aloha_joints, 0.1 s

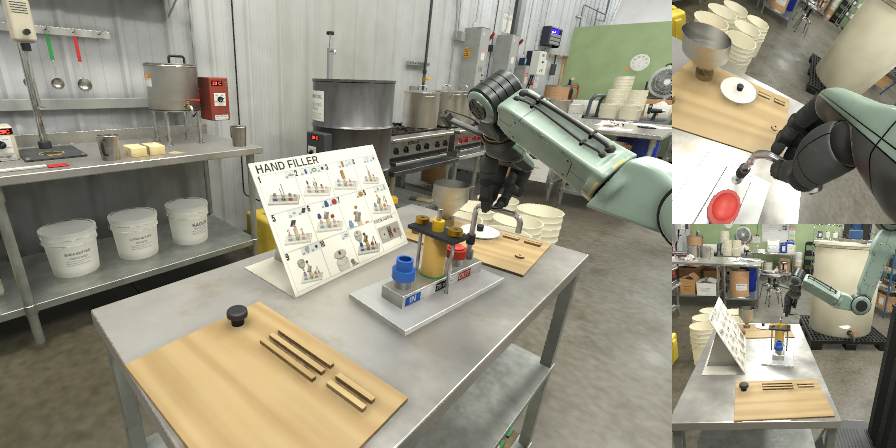R joints 5 5 111 -39 -104 77, 514 -162 191, 12 -1 -99, -6 -100 1, 6, tips 19 44 149, 30 69 150, 7 69 150, -13 52 68. Torso joints 838. Base. Camera 121 613 437, 71 -60 -36, -64 -77 3
[0.088, 0.087, 1.935, -0.672, -1.816, 1.339, 0.05, 0.019, 0.044, 0.149, 0.030, 0.069, 0.150, 0.007, 0.069, 0.150, -0.013, 0.052, 0.068, 0.838, 0.000, 0.000, 0.000]

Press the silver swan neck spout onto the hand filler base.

[0.089, 0.082, 1.926, -0.670, -1.804, 1.349, 0.00, 0.019, 0.063, 0.142, 0.029, 0.059, 0.147, 0.007, 0.060, 0.146, -0.013, 0.052, 0.068, 0.838, 0.000, 0.000, 0.000]
